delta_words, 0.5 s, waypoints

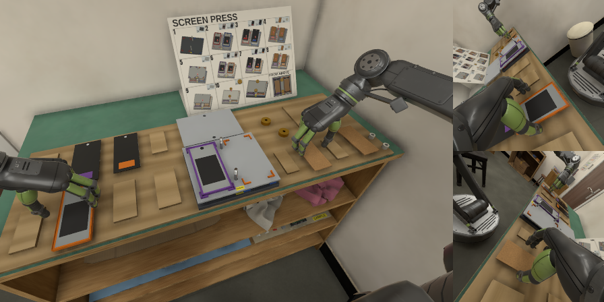R 233 423 425, -1 100 -1, -94 -1 -33, 62, tips 15 8 125, 23 85 126, 6 85 125, -10 41 66, -21 39 60. L -332 418 242, 0 100 0, -95 0 -32, 79, tips 15 0 124, 24 -94 125, 7 -94 125, -10 -41 66, -21 -39 60. Base. Head -19 46. Camera 466, 0 72 69, 100 0 0

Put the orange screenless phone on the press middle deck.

R right 0 close 1t500501500i500500500m500500500l500500500 L right 2 down 18 tipaway 0 close 10t500495500i500506500m500505500l500500500 B500500500
